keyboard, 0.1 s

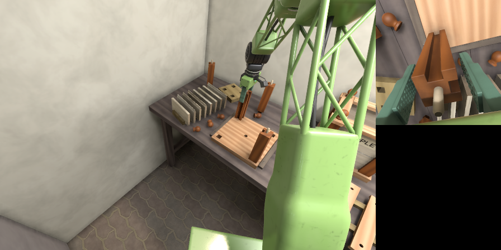R 304 554 746, 1 100 0, -68 0 -74, 59. Base. Camera 723, 0 71 70, 100 0 0

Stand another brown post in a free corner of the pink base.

> r7 x1
